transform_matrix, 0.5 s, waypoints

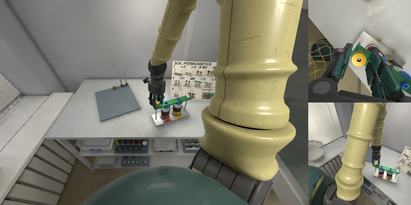R 503 -383 193, 0 1 -100, 2 -100 -1, 41. Head -39 45. Camera 113 -53 706, 55 -44 -71, -63 -78 0
matrix: 1.000 0.019 -0.001 0.503 0.019 -1.000 0.011 -0.383 0.000 -0.011 -1.000 0.193; gripper: 0.041
head: -0.677 0.792

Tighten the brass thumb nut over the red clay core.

matrix: 0.439 0.899 -0.002 0.503 0.899 -0.439 0.014 -0.382 0.012 -0.008 -1.000 0.193
head: -0.675 0.791
